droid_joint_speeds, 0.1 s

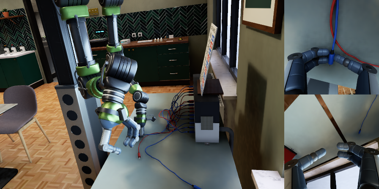R joints 46 -3 121 -34 -95 -115, 315 -540 318, 14 -6 -99, 47 88 2, 25, tips 0 -22 129, 12 20 131, -12 20 130. L joints -46 -18 79 39 -36 126, 207 13 -1, -12 3 -99, 24 -97 -6, 10, tips 0 14 127, 12 -14 129, -12 -13 131. Torso joints 831. Base. Camera 511 -1012 679, -23 90 -36, 97 21 -11

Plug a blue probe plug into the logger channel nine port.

[0.01, 0.00, -0.01, 0.00, 0.00, 0.00, 0.80, 0.000, 0.000, 0.000, 0.000, 0.000, 0.000, 0.000, 0.000, 0.000, -0.01, 0.00, 0.00, -0.01, 0.00, 0.01, 0.89, 0.000, 0.000, 0.000, 0.000, 0.014, 0.002, 0.000, -0.017, 0.002, 0.000, 0.000, 0.000, 0.00]
